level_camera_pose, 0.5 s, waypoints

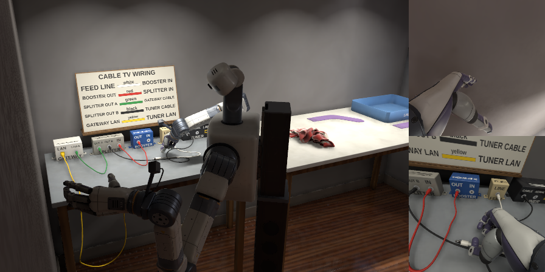R -231 811 1891, -47 88 -9, -10 5 99, 11, tips 18 28 106, 17 66 108, 7 44 74, -10 40 66, -21 39 60. L -296 464 884, -63 -1 78, 77 9 63, 96, tips 15 12 123, 21 -106 124, 4 -106 125, -13 -107 122, -28 -104 102. Base. Camera 849, 0 36 93, 100 0 0
R442703723453588491490505599011t500500500i500500500m500500500r500500500l500500500 L426616471437499578577509563096t500500500i500500500m500500500r500500500l500500500 B500500500

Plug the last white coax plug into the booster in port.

R440705718456589489477501597012t500499500r500500499
